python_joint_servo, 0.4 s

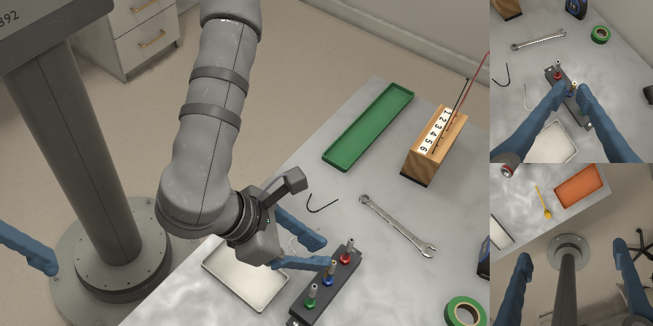R joints 116 61 -100 107 -116 122 -154, 476 -329 307, 0 0 -100, -36 -93 0, 124. L joints 94 -9 -120 60 -143 103 -92, 687 21 127, 49 50 -72, 72 -69 1, 16. Camera 815 -299 775, -40 47 -79, 77 64 0
right.servo_j([2.018, 1.062, -1.744, 1.871, -2.029, 2.121, -2.690])
right.gripper.move(0.124)
left.servo_j([1.649, -0.149, -2.090, 1.047, -2.504, 1.796, -1.604])
left.gripper.move(0.016)

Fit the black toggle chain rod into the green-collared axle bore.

left.servo_j([1.650, -0.076, -2.009, 1.059, -2.426, 1.882, -1.462])
